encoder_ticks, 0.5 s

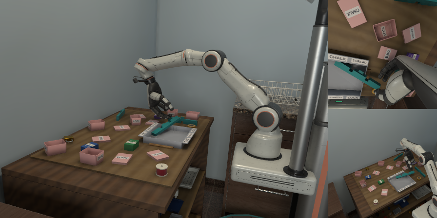R joints 11 43 61 -56 133 -35, 555 -96 93, -88 23 -42, 33 -35 -88, 36, tips 21 38 177, 33 95 178, 9 95 178, -14 57 94, -30 56 84. Torso joints 391. Base. Camera 154 1229 459, 30 -92 -25, -95 -32 4
2170,2541,2741,1411,3556,1647,36,21,38,177,33,95,178,9,95,178,-14,57,94,-30,56,84,391,0,0,2048

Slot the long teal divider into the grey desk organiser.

2169,2546,2748,1422,3543,1656,36,21,38,177,33,95,178,9,95,177,-14,57,94,-30,56,84,391,0,0,2048
